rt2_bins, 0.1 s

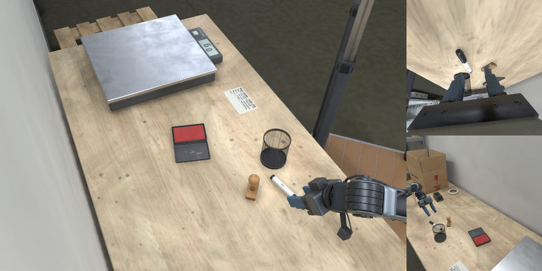R 729 -302 84, -35 -53 -77, 82 -57 1, 46. Camera 1347 -342 954, -63 -24 -74, -35 94 0

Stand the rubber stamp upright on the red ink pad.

0 124 130 125 128 128 128 130
